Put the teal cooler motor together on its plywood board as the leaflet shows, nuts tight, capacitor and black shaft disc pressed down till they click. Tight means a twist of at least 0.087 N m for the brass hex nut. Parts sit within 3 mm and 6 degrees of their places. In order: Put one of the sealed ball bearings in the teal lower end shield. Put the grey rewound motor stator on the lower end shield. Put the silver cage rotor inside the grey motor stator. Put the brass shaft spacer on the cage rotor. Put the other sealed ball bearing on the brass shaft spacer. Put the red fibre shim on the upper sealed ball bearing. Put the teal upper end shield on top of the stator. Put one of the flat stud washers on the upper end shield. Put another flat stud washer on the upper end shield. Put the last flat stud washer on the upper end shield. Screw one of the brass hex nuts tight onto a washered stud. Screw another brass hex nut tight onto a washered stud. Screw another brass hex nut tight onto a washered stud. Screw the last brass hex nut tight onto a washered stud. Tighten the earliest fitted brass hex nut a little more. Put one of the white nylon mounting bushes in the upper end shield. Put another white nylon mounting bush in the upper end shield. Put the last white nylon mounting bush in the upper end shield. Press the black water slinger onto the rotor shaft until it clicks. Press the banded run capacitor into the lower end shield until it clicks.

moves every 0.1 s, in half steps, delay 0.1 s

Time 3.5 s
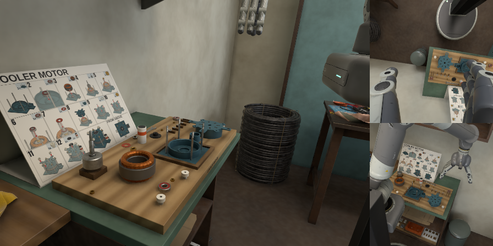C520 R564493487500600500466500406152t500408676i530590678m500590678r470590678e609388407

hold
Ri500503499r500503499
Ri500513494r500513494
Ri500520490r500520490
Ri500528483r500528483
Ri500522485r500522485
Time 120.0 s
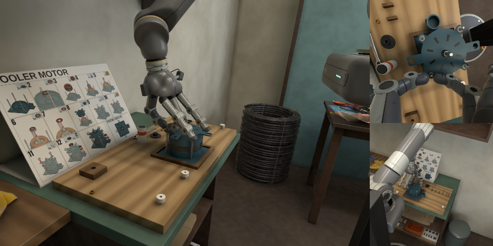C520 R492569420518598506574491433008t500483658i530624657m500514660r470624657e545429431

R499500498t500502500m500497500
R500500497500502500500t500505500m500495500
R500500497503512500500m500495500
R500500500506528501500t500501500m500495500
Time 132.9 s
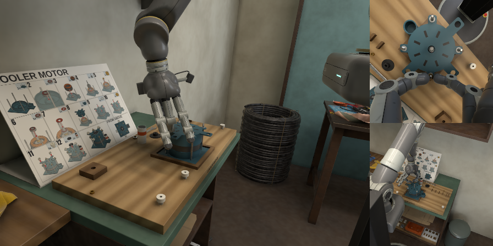C520 R492569420518598506539499408007t500484658i530625657m500514660r470624657e541424420

hold
hold
Rt500503500m500497500
R498502501500502500500t500504500m500495500
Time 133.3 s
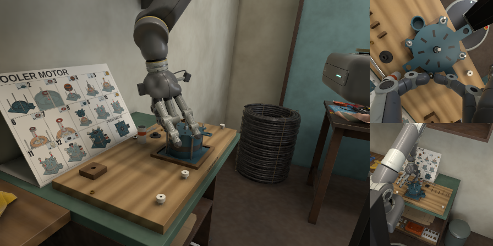C520 R492569419518598506548497412007t500484658i530625657m500514660r470624657e541425421

R498500501503512500500t500504500
R500500500506528501500t500499500m500499500
R500502500511560505500t500502498i500498502m500495497r500499501
R500502500516590506500i500495505r500497503
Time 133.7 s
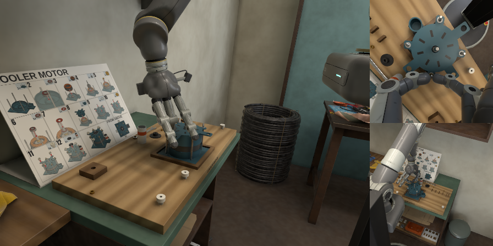C520 R491569420518598506538499408003t500486658i530625657m500512661r470624657e541425420

R500500500519604506500t500503498i500494505r500496504
R498500501520606508500t500504498i500493506m500495498r500495504
R500500500520606508500m500494498r500495504
R500500500519608506500t500505498i500494504m500493497r500497502
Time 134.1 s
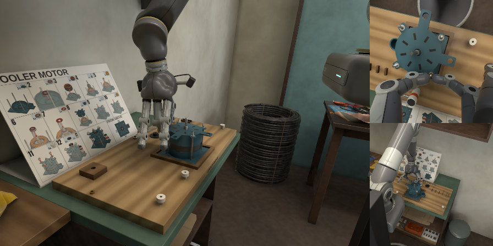C520 R491569420518598506465512407003t500485658i530619662m500512659r470620662e539423413

R500502500519610506500t500505497r500499500
R500502500522610507500t500506497i500495503m500492496r500500499
R502502499522610507500i500493505m500491496r500501499
R502502499520610508500i500492505m500490495
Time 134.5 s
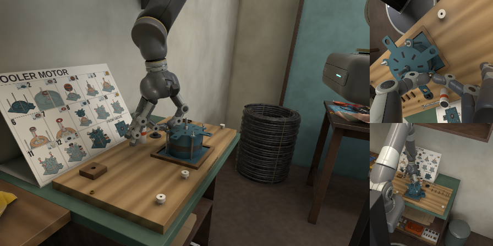C520 R491569420518598506408519467003t500485658i530612666m500512660r470610669e536422404

R500502500520610508500t500507496i500492505r500503498
R500502500519610506500m500489494r500502498
R499502498521610505500t500508495i500494503m500488493r500502499
R499502498522610507500
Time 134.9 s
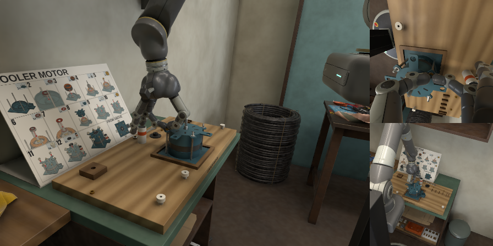C520 R491569420518598506415513551003t500485658i530604672m500511660r470609670e533422395

R499502498522610507500i500494503m500487493r500501499
R500502500520610508500
R498502501520610508500t500508496i500496502
R498502501522610507500
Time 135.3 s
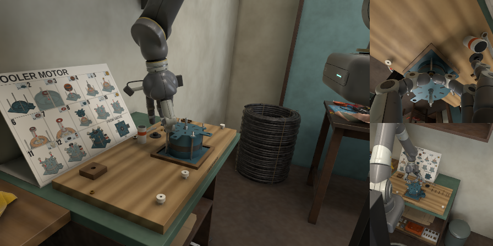C520 R492569420518598506482498598003t500486657i530598675m500512660r470606672e530423385

R498502501522608507500
R498504501522608507500e489520454
R498502501518594504500
R501502502512572503500
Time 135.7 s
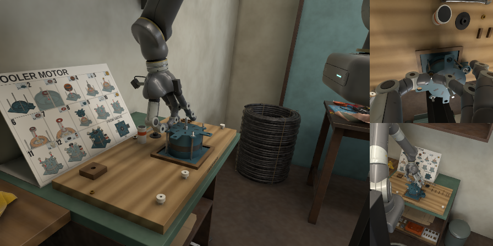C520 R492569420518598506562484577003t500486657i530596676m500512661r470604673e528426374

R501502502510550503500
R500502500508534501500
R500502500506518501500
hold
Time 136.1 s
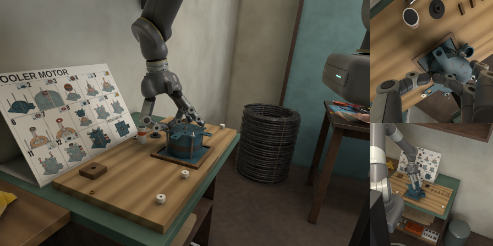C520 R492569420518598506588481543003t500486658i530596676m500512661r470604673e527429368

hold
Rt500505498i500499500m500491495r500503498
Rt500501499i500499500m500498499r500501500
Rt500499500i500501500m500501500
R501502502499500498500t500497500i500501500m500503500
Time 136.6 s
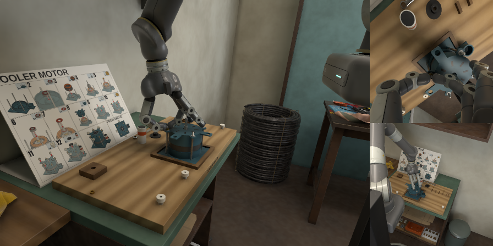C520 R492569420518598506590481540003t500486658i530595676m500512661r470603673e527429368

Rt500496500m500504500r500500501
R500502500t500496500r500498501
Ri500513493m500503500r500509494
Ri500517490r500511492
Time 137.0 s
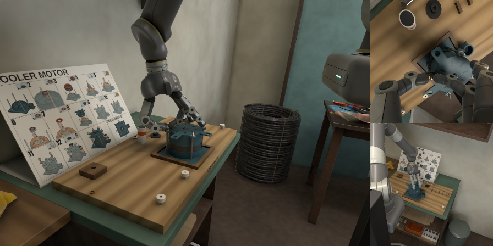C520 R492570420518598506590481540010t500482658i530596676m500516661r470603673e527430368

R500494500i500518489r500512492
R500482500i500516489m500500499r500511492
R502476506i500512491r500511491
R503480522500496500500i500508493r500507494
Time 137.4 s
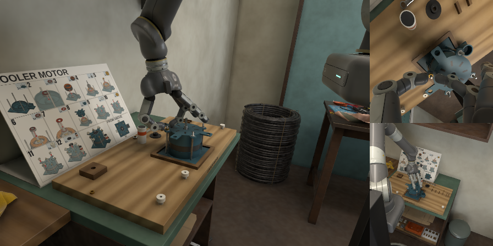C520 R492568420518598506589481540013t500481657i530616664m500517661r470616664e527429368

R502488548501492502500
R504498578500486503500i500504497r500505496
R508506600498478504500i500503497
R508510615498472504500i500504496
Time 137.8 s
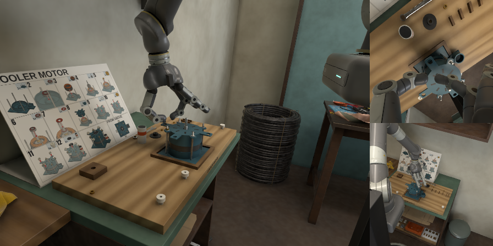C520 R492565430517598507587482546012t500481657i530621660m500517660r470622659e528427374

R506512619498470504500i500502498r500501499
R509516619499468506500
R508520617497468507500
R508522615496468505500
